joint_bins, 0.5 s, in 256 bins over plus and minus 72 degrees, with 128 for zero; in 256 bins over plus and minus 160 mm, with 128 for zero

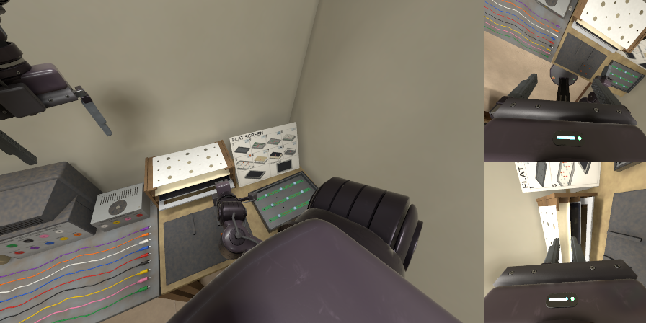R joints -24 7 -26 128 61 -36 -110, 443 -248 251, 76 -36 -54, -51 19 -84, 22. L joints 148 -6 -135 67 -77 71 147, 512 25 604, 0 0 -100, 0 -100 0, 110. Torso joints 921. Base. Head -43 47. Camera 113 -55 806, 50 -46 -73, -68 -73 0

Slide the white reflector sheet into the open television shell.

144 112 108 110 134 155 125 50 128 128 128 128 128 128 128 255 128 128 128 128 128 128
